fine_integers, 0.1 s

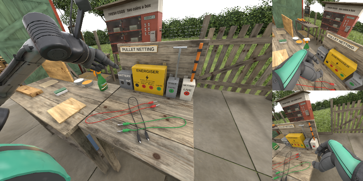R 490 -185 312, 3 74 -67, 100 -2 2, 25, tips 15 26 125, 21 66 126, 4 66 125, -12 67 122, -27 70 109. L 471 306 322, 67 -32 -67, -45 -89 -2, 14, tips 15 -26 124, 15 -67 125, 6 -44 74, -10 -40 66, -21 -40 60. Base. Head 27 23. Camera 179 42 435, 72 42 -55, 44 -89 -10
49039,-18461,31241,-17455,-17242,-7982,2538,1505,2594,12455,2095,6621,12572,407,6643,12549,-1244,6657,12178,-2748,6964,10935,47118,30571,32168,26469,-6378,11944,1388,1524,-2625,12449,1498,-6666,12541,612,-4359,7448,-985,-3995,6601,-2098,-3961,5956,0,0,0,4679,3933

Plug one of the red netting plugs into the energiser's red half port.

50707,-20822,27631,-17609,-17804,-7321,2140,1505,2694,12455,2095,6521,12572,407,6543,12549,-1246,6592,12178,-2747,6830,10939,49784,28625,28189,26318,-7164,11285,910,1524,-2725,12449,1498,-6566,12541,613,-4381,7384,-990,-4001,6570,-2098,-3861,5956,-6,17,1,4679,3933
